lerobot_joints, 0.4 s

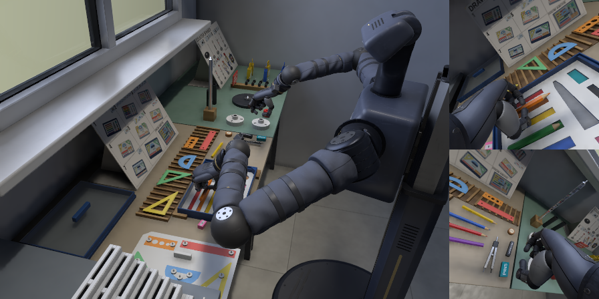R joints 94 69 -101 120 -125 62 -118, 520 -280 113, 1 0 -100, 100 0 1, 8, tips 17 31 107, 18 64 108, 6 44 74, -10 40 66, -22 39 60. L joints 56 51 -72 124 31 -84 86, 499 180 36, 4 -10 -99, -97 -25 -1, 0, tips 18 -35 106, 19 -56 108, 7 -44 64, -10 -41 58, -21 -41 53. Torso joints 556. Base. Camera -28 1054 816, 40 -75 -52, -87 -49 3
{"right_j1.pos": 94.2, "right_j2.pos": 68.6, "right_j3.pos": -100.7, "right_j4.pos": 120.4, "right_j5.pos": -124.6, "right_j6.pos": 62.4, "right_j7.pos": -117.9, "right_grip.pos": 8, "right_thumb_x.pos": 17.1, "right_thumb_y.pos": 30.6, "right_thumb_z.pos": 106.7, "right_index_x.pos": 17.9, "right_index_y.pos": 63.6, "right_index_z.pos": 108.1, "right_middle_x.pos": 6.0, "right_middle_y.pos": 43.6, "right_middle_z.pos": 74.2, "right_ring_x.pos": -9.9, "right_ring_y.pos": 40.2, "right_ring_z.pos": 66.1, "right_little_x.pos": -21.6, "right_little_y.pos": 39.0, "right_little_z.pos": 59.5, "left_j1.pos": 55.8, "left_j2.pos": 51.0, "left_j3.pos": -72.2, "left_j4.pos": 123.7, "left_j5.pos": 30.6, "left_j6.pos": -83.7, "left_j7.pos": 86.0, "left_grip.pos": 0, "left_thumb_x.pos": 17.6, "left_thumb_y.pos": -34.8, "left_thumb_z.pos": 106.3, "left_index_x.pos": 18.5, "left_index_y.pos": -55.9, "left_index_z.pos": 108.1, "left_middle_x.pos": 6.6, "left_middle_y.pos": -44.4, "left_middle_z.pos": 64.4, "left_ring_x.pos": -9.8, "left_ring_y.pos": -41.3, "left_ring_z.pos": 57.9, "left_little_x.pos": -21.4, "left_little_y.pos": -41.0, "left_little_z.pos": 52.6, "t1.pos": 556.3, "forward.pos": 0.0, "left.pos": 0.0, "turn_left.pos": 0.0}

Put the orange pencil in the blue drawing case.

{"right_j1.pos": 94.2, "right_j2.pos": 68.6, "right_j3.pos": -100.7, "right_j4.pos": 120.5, "right_j5.pos": -124.6, "right_j6.pos": 62.5, "right_j7.pos": -117.8, "right_grip.pos": 9, "right_thumb_x.pos": 17.1, "right_thumb_y.pos": 30.6, "right_thumb_z.pos": 106.7, "right_index_x.pos": 17.7, "right_index_y.pos": 63.4, "right_index_z.pos": 108.3, "right_middle_x.pos": 5.9, "right_middle_y.pos": 44.0, "right_middle_z.pos": 73.8, "right_ring_x.pos": -10.2, "right_ring_y.pos": 40.1, "right_ring_z.pos": 65.9, "right_little_x.pos": -21.2, "right_little_y.pos": 38.3, "right_little_z.pos": 59.4, "left_j1.pos": 53.3, "left_j2.pos": 53.3, "left_j3.pos": -72.4, "left_j4.pos": 122.3, "left_j5.pos": 29.2, "left_j6.pos": -79.5, "left_j7.pos": 85.7, "left_grip.pos": 0, "left_thumb_x.pos": 17.9, "left_thumb_y.pos": -38.2, "left_thumb_z.pos": 104.6, "left_index_x.pos": 19.5, "left_index_y.pos": -51.0, "left_index_z.pos": 105.3, "left_middle_x.pos": 6.6, "left_middle_y.pos": -44.5, "left_middle_z.pos": 64.4, "left_ring_x.pos": -10.0, "left_ring_y.pos": -40.8, "left_ring_z.pos": 58.0, "left_little_x.pos": -21.0, "left_little_y.pos": -41.0, "left_little_z.pos": 52.7, "t1.pos": 556.3, "forward.pos": 0.0, "left.pos": 0.0, "turn_left.pos": 0.0}
